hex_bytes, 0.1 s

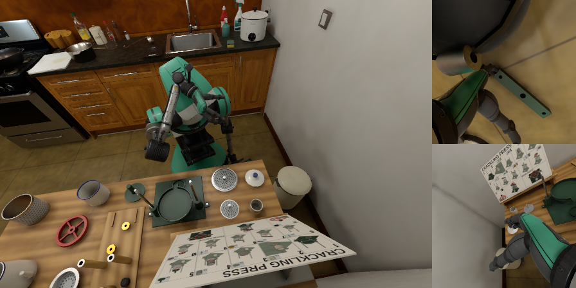R 3 464 576, 93 37 5, -5 27 -96, 96, tips 15 -12 123, 21 106 124, 4 106 125, -13 107 122, -28 104 102. L 161 1496 926, 75 62 23, 55 -78 29, 96, tips 15 36 106, 22 -129 107, 4 -131 108, -12 -130 104, -31 -125 83. Base. Camera 1566, -4 78 63, 100 5 0

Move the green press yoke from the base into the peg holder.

800800800800800800000800800800800800800800800800800800800800800800800800800800800800000800800800800800800800800800800800800800800800800800800
